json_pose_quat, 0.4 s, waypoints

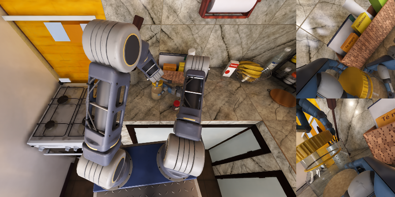R 684 -130 77, -17 97 -18, 98 17 1, 81, tips 13 -12 102, 17 85 106, 3 79 106, -10 79 102. L 675 -131 176, 10 -3 -99, -95 28 -10, 66, tips 13 1 105, 20 -77 106, 5 -78 105, -9 -36 47. Camera 135 -8 741, 58 -6 -81, -11 -99 0
{"right": {"position": [0.684, -0.130, 0.077], "rotation": [0.489, -0.492, -0.589, -0.414], "gripper": 0.081, "thumb": [0.013, -0.012, 0.102], "index": [0.017, 0.085, 0.106], "middle": [0.003, 0.079, 0.106], "ring": [-0.010, 0.079, 0.102]}, "left": {"position": [0.675, -0.131, 0.176], "rotation": [0.031, -0.599, 0.799, -0.041], "gripper": 0.066, "thumb": [0.013, 0.001, 0.105], "index": [0.020, -0.077, 0.106], "middle": [0.005, -0.078, 0.105], "ring": [-0.009, -0.036, 0.047]}}

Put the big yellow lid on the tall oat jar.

{"right": {"rotation": [0.490, -0.493, -0.589, -0.413], "gripper": 0.067, "thumb": [0.012, -0.006, 0.103], "index": [0.017, 0.078, 0.108], "middle": [0.003, 0.071, 0.105], "ring": [-0.010, 0.075, 0.103]}, "left": {"position": [0.679, -0.131, 0.171], "rotation": [0.014, -0.600, 0.800, -0.017], "gripper": 0.051, "thumb": [0.014, -0.016, 0.106], "index": [0.019, -0.068, 0.106], "middle": [0.005, -0.070, 0.104]}}
